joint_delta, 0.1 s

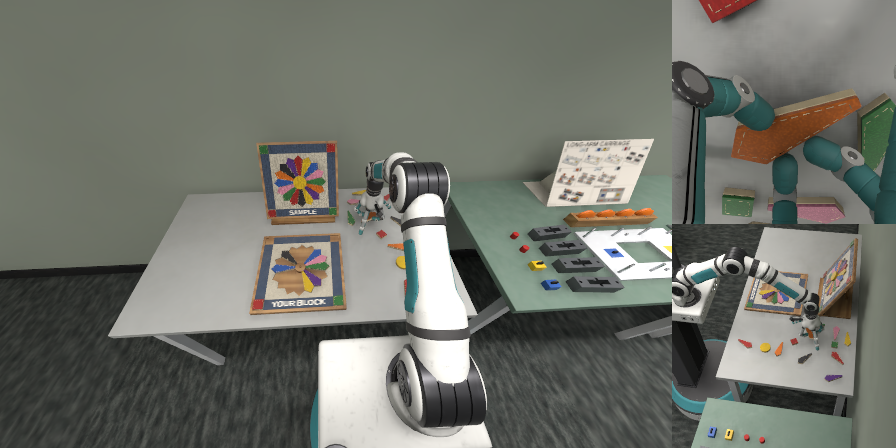R joints 1 53 73 0 53 -44, 718 -11 39, 1 0 -100, 73 69 0, 29, tips 0 -24 133, 108 -35 134, 13 17 132, -13 19 133, -106 -34 135. Torso joints 654. Base. Camera 22 182 797, 66 -4 -75, -5 -100 0

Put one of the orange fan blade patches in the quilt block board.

R475432593500475420496t500502499i500501500m500499500r500498499l503501503 B500500500
